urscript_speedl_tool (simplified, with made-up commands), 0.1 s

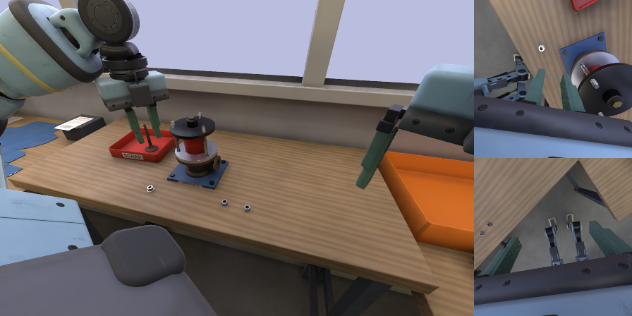R 196 150 128, 0 100 0, 70 0 -71, 110. L -195 202 371, 0 100 0, 77 0 64, 27. Camera 356, 0 58 81, 100 0 0

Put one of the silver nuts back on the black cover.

right: speedl(in_tool([0.000, -0.001, 0.000, 0.00, 0.00, 0.00]), a=5)
right: rq_move(0)
left: speedl(in_tool([0.000, -0.029, 0.056, 0.00, 0.00, 0.00]), a=5)
left: rq_move(193)
